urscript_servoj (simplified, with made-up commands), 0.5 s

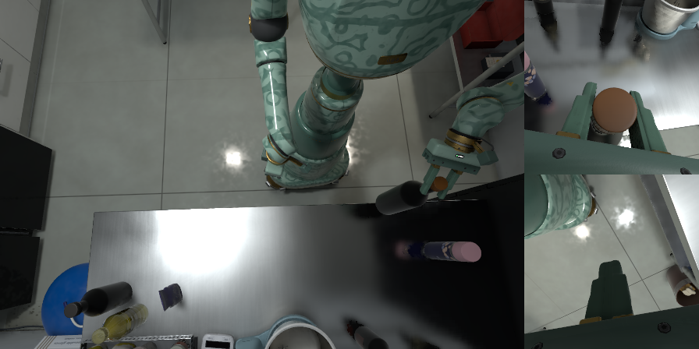R joints -13 0 1 87 25 -88 138, 246 -249 938, -1 -1 -100, 92 -40 0, 0. L joints 36 42 -85 110 8 -58 -90, 415 108 1132, 70 -31 -65, -40 -92 1, 32. Torso joints 682. Base. Camera 483 -328 1849, -23 3 -97, 14 99 0
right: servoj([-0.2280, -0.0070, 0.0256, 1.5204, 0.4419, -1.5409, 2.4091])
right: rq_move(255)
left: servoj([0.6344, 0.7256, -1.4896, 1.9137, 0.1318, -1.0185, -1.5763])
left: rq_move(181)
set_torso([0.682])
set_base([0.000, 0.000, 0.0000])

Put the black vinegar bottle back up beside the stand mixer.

right: servoj([-0.2282, -0.0057, 0.0261, 1.5195, 0.4432, -1.5394, 2.4078])
right: rq_move(251)
left: servoj([0.6342, 0.7276, -1.4881, 1.9222, 0.1336, -1.0251, -1.5757])
left: rq_move(203)
set_base([0.003, -0.001, -0.0868])
